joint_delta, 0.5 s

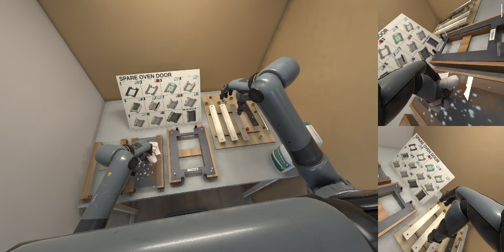R joints 7 39 -5 133 40 -89 15, 502 -240 248, 0 0 -100, 94 34 0, 85, tips 17 -4 123, 28 97 125, 6 97 125, -17 97 121. L joints -15 21 -23 122 23 -63 -15, 424 145 25, 1 0 -100, -77 64 -1, 0, tips 18 -35 125, 24 -52 125, 6 -50 126, -13 -47 121. Torso joints 761. Base. Camera 121 -10 675, 57 -8 -82, -14 -99 0

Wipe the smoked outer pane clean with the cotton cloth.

R501500500500500500500499t500500500i500500500r500500500 L330531468608444553490500t505459478i498524488m500513492r500499500
